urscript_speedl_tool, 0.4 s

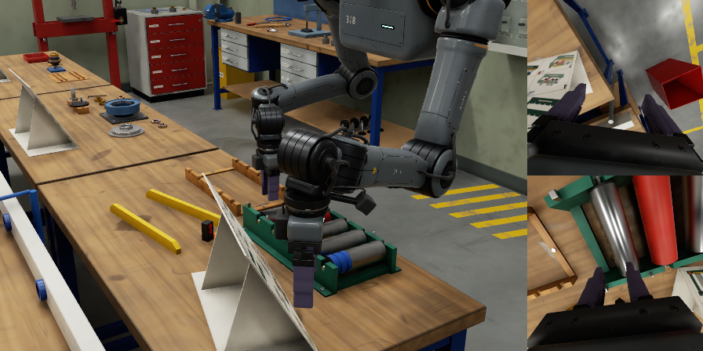R 9 673 1592, 0 100 0, 35 0 -94, 36. L 59 511 852, 0 100 0, -14 0 -99, 94. Base. Camera 789, -1 36 93, 100 1 0

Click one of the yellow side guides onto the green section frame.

speedl(in_tool([-0.094, -0.036, -0.008, 0.00, -0.01, 0.41]), a=5) # right
rq_move(157) # right
speedl(in_tool([0.000, 0.000, 0.000, 0.00, 0.00, 0.00]), a=5) # left
rq_move(0) # left
set_base([0.000, 0.000, 0.000])
